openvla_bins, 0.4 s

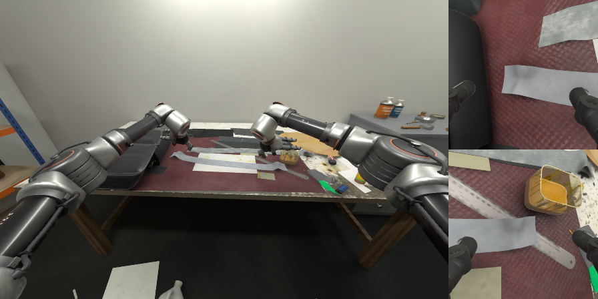R 246 14 723, 46 39 80, 88 -34 -34, 93, tips 0 -56 145, 23 100 131, 0 56 147, -23 103 129. L -235 -30 806, -23 31 92, 87 49 6, 93, tips 0 56 145, 23 -102 130, 0 -55 147, -23 -101 131. Base. Camera 1194, 0 -87 -49

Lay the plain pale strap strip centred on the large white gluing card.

127 112 80 133 97 165 214 128 128 128 128 128 128 128 128 128 128 128 128 133 121 62 121 136 79 213 128 128 128 128 128 128 128 127 128 128 128 128 128 128 128
